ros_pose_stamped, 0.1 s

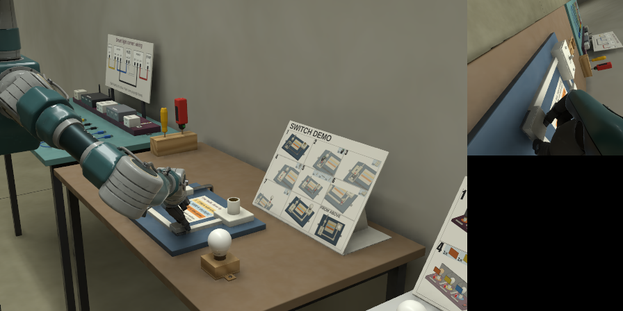R 446 -128 26, 49 -2 -87, 3 100 -1, 10, tips 15 29 124, 15 62 126, 7 45 63, -10 43 56, -22 42 51. Base. Camera -190 -1410 688, 51 81 -31, 85 -53 -1
pose: {position: {x: 0.4458, y: -0.1278, z: 0.0257}, orientation: {x: 0.014, y: 0.968, z: -0.006, w: 0.251}}
gripper: {position: 0.0101}
thumb: {thumb_x: 0.0153, thumb_y: 0.0285, thumb_z: 0.1243}
index: {index_x: 0.0153, index_y: 0.0621, index_z: 0.1256}
middle: {middle_x: 0.0066, middle_y: 0.0450, middle_z: 0.0629}
ring: {ring_x: -0.0100, ring_y: 0.0431, ring_z: 0.0556}
little: {little_x: -0.0220, little_y: 0.0421, little_z: 0.0507}
base: {forward: 0.0000, left: 0.0000, turn_left: 0.000}

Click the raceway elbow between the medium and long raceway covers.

pose: {position: {x: 0.4460, y: -0.1284, z: 0.0222}, orientation: {x: 0.013, y: 0.968, z: -0.006, w: 0.251}}
gripper: {position: 0.0000}
thumb: {thumb_x: 0.0170, thumb_y: 0.0479, thumb_z: 0.1176}
index: {index_x: 0.0187, index_y: 0.0419, index_z: 0.1184}
middle: {middle_x: 0.0065, middle_y: 0.0452, middle_z: 0.0631}
ring: {ring_x: -0.0101, ring_y: 0.0433, ring_z: 0.0555}
little: {little_x: -0.0216, little_y: 0.0421, little_z: 0.0506}
